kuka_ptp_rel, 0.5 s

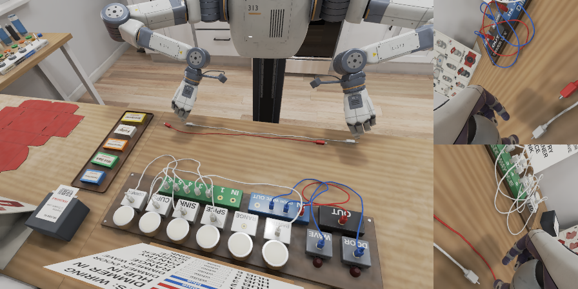R joints 99 59 -119 141 43 -92 78, 396 -273 880, -11 -42 -90, 99 1 -12, 14, tips 15 26 124, 15 67 125, 7 43 74, -10 40 66, -21 39 60. L joints 85 75 -104 142 36 -89 65, 395 332 882, -10 41 -91, -100 -3 10, 13, tips 15 -27 125, 15 -67 125, 6 -43 74, -10 -40 66, -21 -39 59. Torso joints 653. Base. Camera 1011 91 1485, -61 -25 -75, -25 96 -12

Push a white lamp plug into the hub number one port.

R: PTP_REL {A1 -3.25, A2 -5.72, A3 -2.29, A4 -0.01, A5 -4.70, A6 -6.61, A7 4.36}
R: GRIP(14.0)
L: PTP_REL {A1 -3.00, A2 -4.57, A3 -2.85, A4 0.20, A5 -7.15, A6 -6.16, A7 2.71}
L: GRIP(13.3)
